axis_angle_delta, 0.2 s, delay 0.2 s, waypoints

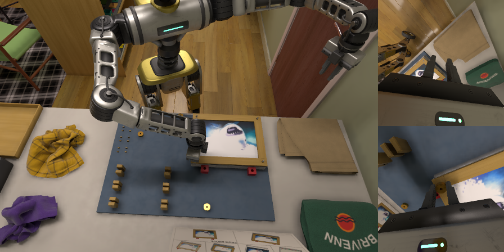R 456 -52 886, 0 0 -100, -82 57 0, 25. L 431 479 1129, 0 0 -100, 98 20 0, 26. Base. Camera 786 -208 1726, -48 19 -86, 37 93 0

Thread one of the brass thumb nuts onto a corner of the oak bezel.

right position: 0.0 0.0 -1.0; rotation: 0.14 0.98 -0.13 0.1; gripper: 0.0
left position: 0.0 0.0 0.0; rotation: -0.07 0.05 -1.00 0.5
base: 0.0 0.0 0.0
